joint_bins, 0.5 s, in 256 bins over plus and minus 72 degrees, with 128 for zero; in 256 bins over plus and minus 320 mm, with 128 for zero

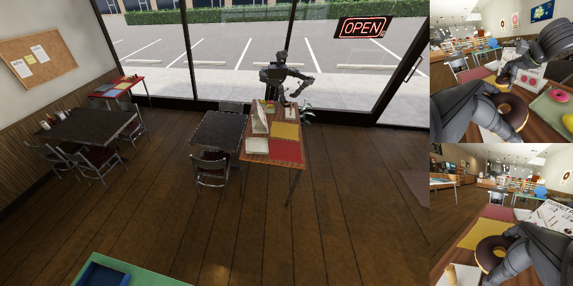R joints 98 7 -107 61 61 -47 105, 723 43 215, 26 46 -85, 92 -38 7, 72, tips 12 -3 105, 18 83 106, 3 82 106, -10 79 102, -24 80 90. L joints 78 48 -65 85 100 -58 19, 607 153 255, -15 -52 -84, -92 38 -6, 75, tips 13 4 105, 18 -85 106, 4 -81 105, -10 -78 102, -23 -79 90. Torso joints 696. Base. Camera 2852 -489 1401, -73 -14 -67, -14 99 -6

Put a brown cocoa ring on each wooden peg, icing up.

128 129 128 129 128 128 128 179 128 128 128 128 128 128 128 128 128 128 128 128 128 127 128 128 128 128 128 128 128 128 191 128 128 128 128 128 128 128 128 128 128 128 128 128 128 128 128 138 132 142
